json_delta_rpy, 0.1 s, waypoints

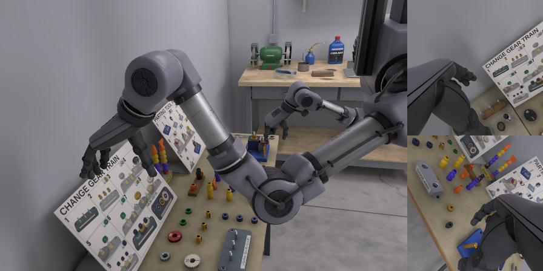R 345 -303 140, 0 -16 -99, 91 41 -6, 41, tips 15 7 124, 24 81 126, 5 43 74, -11 40 66, -27 38 59. L 592 425 436, 0 0 -100, -100 0 0, 96, tips 15 12 123, 26 -105 124, 5 -106 125, -16 -106 122, -40 -102 103. Base. Camera 272 868 759, 28 -85 -45, -96 -28 -8

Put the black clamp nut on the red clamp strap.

{"right": {"position": {"x": 31.5, "y": 28.4, "z": -32.1}, "rotation": {"roll": 6.3, "pitch": 0.2, "yaw": 27.7}, "grip": 0.22, "thumb": {"thumb_x": 0.0, "thumb_y": 14.8, "thumb_z": 0.2}, "index": {"index_x": -0.7, "index_y": -12.3, "index_z": 0.1}, "middle": {"middle_x": 0.0, "middle_y": 0.0, "middle_z": 0.1}, "ring": {"ring_x": -0.2, "ring_y": -0.1, "ring_z": -0.5}, "little": {"little_x": -0.3, "little_y": -0.2, "little_z": -0.5}}, "left": {"position": {"x": 0.2, "y": 0.1, "z": 0.2}, "rotation": {"roll": 0.0, "pitch": -0.1, "yaw": 0.0}}, "base": {"forward": -0.5, "left": 0.3, "turn_left": 0.0}}
